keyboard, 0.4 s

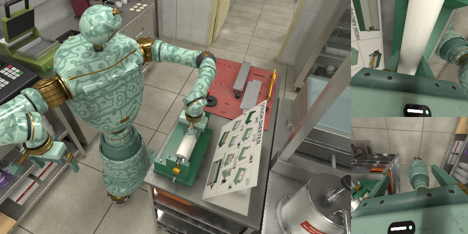R -378 640 340, 0 100 0, -99 0 12, 110. L 82 757 565, 1 100 3, -92 -1 39, 47. Base. Camera 1780, 1 75 66, 100 -1 0

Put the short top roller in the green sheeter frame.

L> f14 w1 k1 x10
